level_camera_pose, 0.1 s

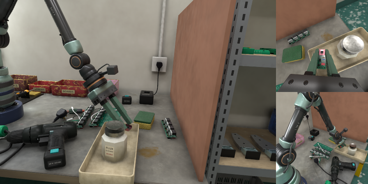R -26 246 501, 62 77 -15, -48 22 -85, 21. Camera 1057, 1 28 96, 100 -5 0
R493562375562577485452522415021

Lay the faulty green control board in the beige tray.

R493566375562577485452522415013
